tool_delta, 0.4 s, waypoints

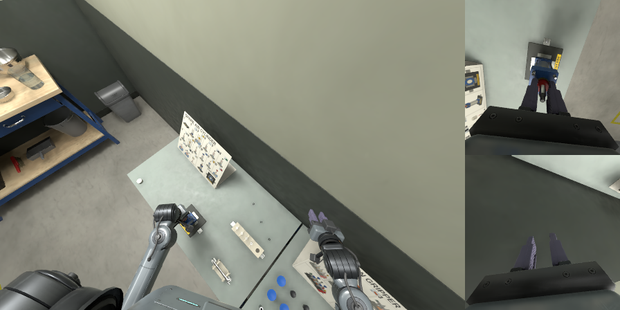R 342 678 57, 18 71 68, -97 1 26, 30. L -244 821 56, 0 100 0, -71 0 -71, 21. Base. Head 15 64. Camera 992, 0 90 44, 100 0 0

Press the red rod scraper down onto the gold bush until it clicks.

R500500500 L500500500500500500511 E500500
